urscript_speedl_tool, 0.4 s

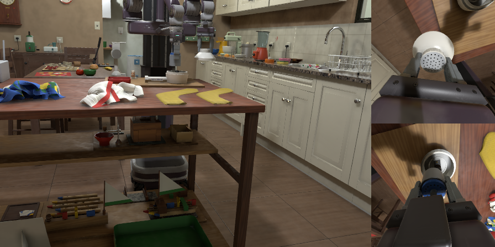R -50 88 1649, 1 100 0, 20 0 -98, 59. L 112 50 1780, 0 100 0, -95 0 32, 57. Base. Camera 1091, 1 26 97, 100 -4 0

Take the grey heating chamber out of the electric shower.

speedl(in_tool([-0.088, -0.191, 0.025, 0.00, 0.00, 0.00]), a=5) # right
rq_move(122) # right
speedl(in_tool([0.000, 0.000, 0.000, 0.00, 0.00, 0.00]), a=5) # left
rq_move(127) # left
set_base([0.000, 0.000, 0.000])
